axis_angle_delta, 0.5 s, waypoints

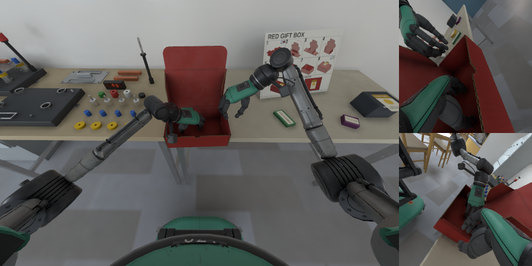R 501 -124 908, 0 0 -100, -5 100 0, 25, tips 14 27 124, 21 67 126, 4 67 125, -12 68 121, -27 69 109. L 505 38 818, 24 7 -97, -34 94 -2, 61, tips 12 -9 125, 19 -82 125, 4 -89 125, -12 -90 122, -27 -91 108. Base. Head 0 45. Camera 137 0 1276, 61 0 -80, 0 -100 0

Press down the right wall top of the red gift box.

right position: 0.1 -0.2 -2.6; rotation: -0.67 0.74 -0.04 0.4; thumb: 0.0 0.0 0.0; index: 0.0 0.0 0.0; middle: 0.0 0.0 0.0; little: 0.0 0.0 0.0
left position: -0.1 0.1 -1.1; rotation: 0.41 0.91 -0.05 0.9; gripper: 6.9; thumb: 0.3 0.3 -0.1; index: 0.2 -0.7 0.1; middle: 0.0 0.1 0.0; ring: 0.0 -0.1 0.0; little: 0.0 0.0 0.0
base: 0.0 0.0 0.0
